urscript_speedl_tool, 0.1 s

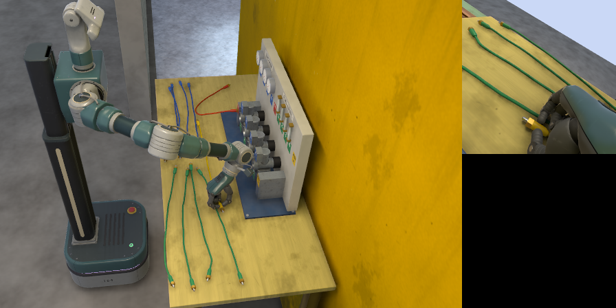R 21 1293 1094, 12 96 -26, -90 -1 -43, 2, tips 18 34 106, 18 57 108, 7 44 66, -10 41 59, -22 41 53. Base. Camera 1295, 3 68 73, 100 -5 0

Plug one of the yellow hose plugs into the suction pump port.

speedl(in_tool([0.007, -0.044, 0.007, 0.25, 0.03, -0.63]), a=5)
rq_move(255)
set_thumb([0.000, 0.000, 0.000])
set_index([0.000, 0.000, 0.000])
set_middle([0.000, 0.000, 0.000])
set_ring([0.000, 0.000, 0.000])
set_little([0.000, 0.000, 0.000])
set_base([0.000, 0.000, 0.00])
